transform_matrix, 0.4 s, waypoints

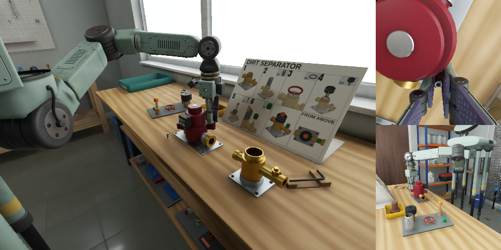R 699 -138 95, 0 0 -100, 98 19 0, 9. Base. Camera 178 -501 390, 65 61 -45, 65 -75 -7
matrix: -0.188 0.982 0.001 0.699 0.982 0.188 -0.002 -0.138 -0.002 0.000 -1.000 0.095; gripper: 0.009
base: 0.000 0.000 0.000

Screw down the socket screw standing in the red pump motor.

matrix: 0.453 0.892 -0.001 0.703 0.892 -0.453 -0.002 -0.139 -0.002 0.000 -1.000 0.095; gripper: 0.006
